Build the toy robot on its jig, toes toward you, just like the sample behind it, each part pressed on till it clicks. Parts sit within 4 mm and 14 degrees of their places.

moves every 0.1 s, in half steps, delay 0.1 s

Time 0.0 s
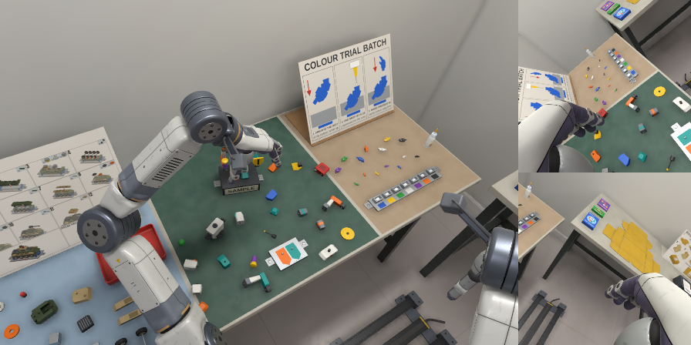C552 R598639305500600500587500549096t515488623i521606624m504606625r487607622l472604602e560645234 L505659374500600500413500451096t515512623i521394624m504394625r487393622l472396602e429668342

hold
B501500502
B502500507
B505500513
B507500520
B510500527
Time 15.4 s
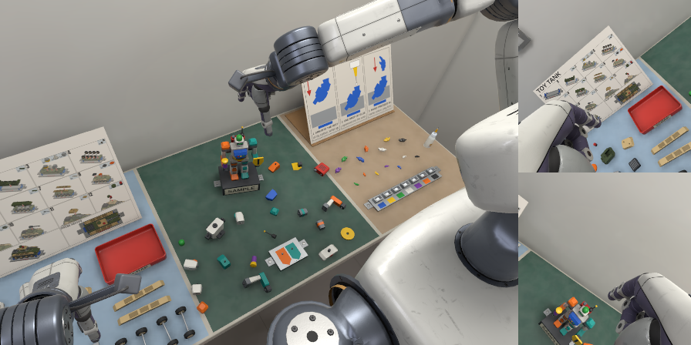C552 R503630389500600499450501587072t515488623i515606624m506544575r490540566l479539560e594552377 L436650296500600500550500413072t515512623i515394624m506456574r490460566l479461560e477605198

R493518468476504509500
R490520457466506510500e505516524
R488520446458506512500
R487516436451510515500
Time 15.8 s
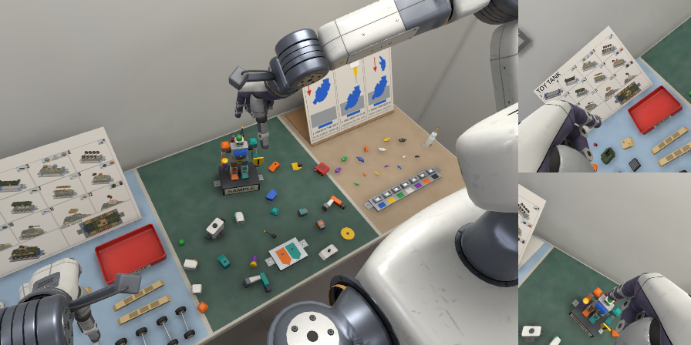C552 R501633380493597479452515586072t515488623i515606624m506544575r490540566l479539560e594555381 L436649296500600500550500413072t515512623i515394624m506456574r490460566l479461560e477605198

R484510428444512516500
R483502423435516515500e511542544
R484490421427520517500e516548547
R484474421420524518500e522556550
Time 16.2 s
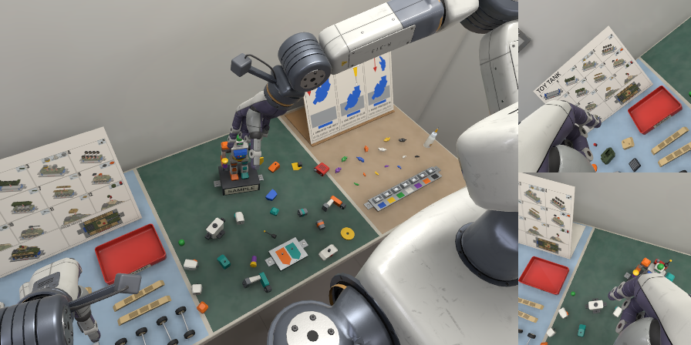C552 R497634363478578442457546578072t515488623i515606624m506544575r490540566l479539560e596563390 L436649296500600500550500413072t515512623i515394624m506456574r490460566l479461560e477604198

R483458427414526516500e523566551
R482442443407530515500e528574551
R485428463401534511500e533582550
R487416487395538508500e537588547
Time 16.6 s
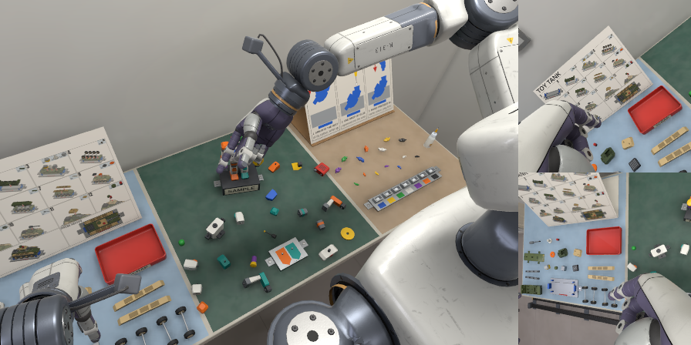C552 R492622348456526414463582544072t515488623i515606624m506544575r490540566l479539560e601575400 L436650296500600500550500413072t515512623i515394624m506456574r490460566l479461560e477604198

R490410513390540505500e540592542
R495410544388542501500
R501418577385542497500
R510434606382542495500
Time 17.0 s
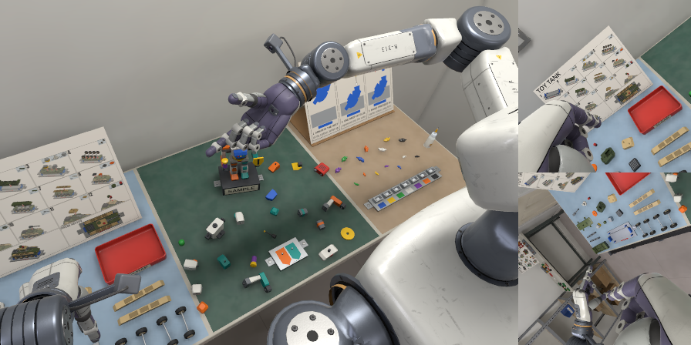C552 R489601354432462438466592481072t515488623i515606624m506544575r490540566l479539560e610593408 L436649296500600500550500413072t515512623i515394624m506456574r490460566l479461560e477604198

R518456631377542492500
R528482649377542488500
R541514659376540485500
R554544657381538485500
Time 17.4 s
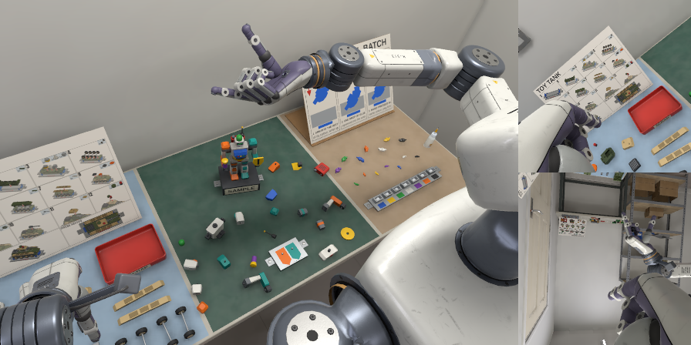C552 R493593385418443510456551426072t515488623i515606624m506544575r490540566l479539560e622615412 L436649296500600500550500413072t515512623i515394624m506456574r490460566l479461560e477604198

R563570649384538485500
R572590633387536482500e570582472
R579602610396530483500e567578465
R583610588404526485500e566574460
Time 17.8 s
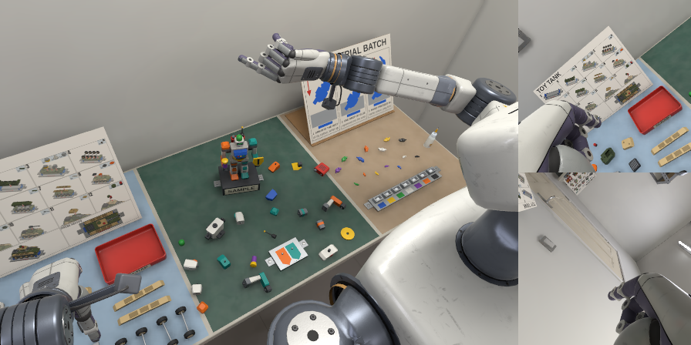C552 R505607414423480560440496420072t515488623i515606624m506544575r490540566l479539560e637632408 L436649296500600500550500413072t515512623i515394624m506456574r490460566l479461560e477604198

R582606569415524487500e562564458
R578596549428520488500e553554457
R577590534435518487500e552548456
R573580522443514490500e546542458
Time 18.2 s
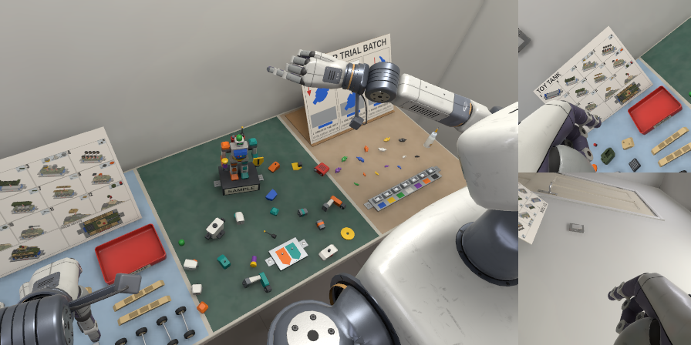C552 R525634431436536568424457451072t515488623i515606624m506544575r490540566l479539560e651646399 L436649296500600500550500413072t515512623i515394624m506456574r490460566l479461560e478604198

R570572516451512492500e544538456
R569566508456510492500e543532455
R572562501457508491500e543526455
R569556494460506493500e540520456
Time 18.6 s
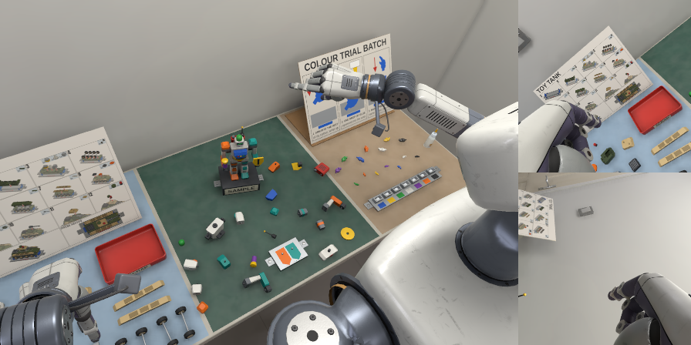C552 R541650433444562554418448475072t515488623i515606624m506544575r490540566l479539560e661653390 L436649296500600500550500413072t515512623i515394624m506456574r490460566l479461560e477604198

R564548489462504494500e538514460
R560542485465502493500e537508461
R556536480468500495500e533504464
R553530478473500495500e532500465
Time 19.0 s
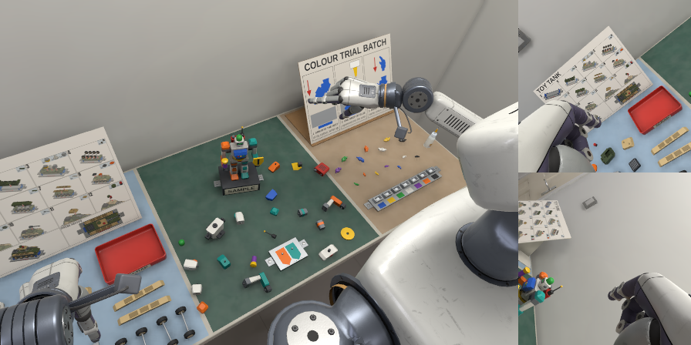C552 R555661430448577536415447492072t515488623i515606624m506544575r490540566l479539560e669657381 L436649296500600500550500413072t515512623i515394624m506456574r490460566l479461560e477604198

R550524478474500496500e530498469
R545518478476498497500e526496471
R540514480479496497500e523494477
R536510479480498498500e519494479
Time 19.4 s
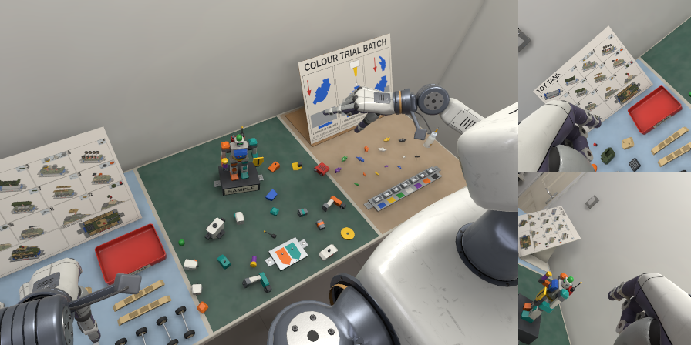C552 R566666424449584520415448501072t515488623i515606624m506544575r490540566l479539560e676657374 L436649296500600500550500413072t515512623i515394624m506456574r490460566l479461560e477604198

R530508481482498499500
R527504481485496498500
R523502485488496497500
R517502487491498499500
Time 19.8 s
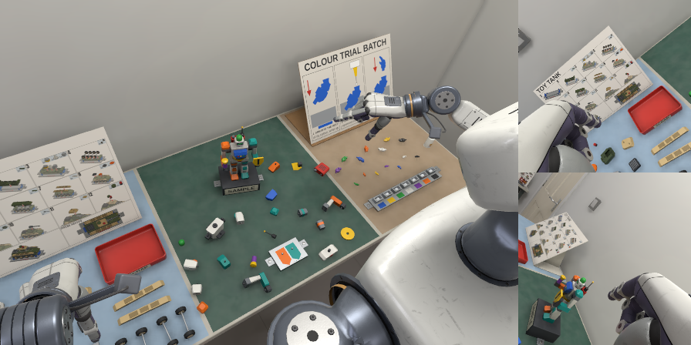C552 R572667420450586509414450505072t515488623i515606624m506544575r490540566l479539560e680655369 L436649296500600500550500413072t515512623i515394624m506456574r490460566l479461560e477604198

R513502489493498500500
R510500492494498499500
R505500496496500500500
R503500499
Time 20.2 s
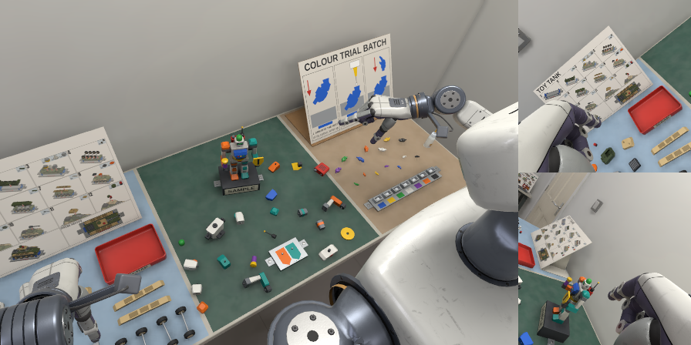C552 R575668417450587504414450506072t515488623i515606624m506544575r490540566l479539560e682654367 L436649296500600500550500413072t515512623i515394624m506456574r490460566l479461560e477604198

hold
hold
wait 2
L500498504499504502500
L502498513498508503500e488494509
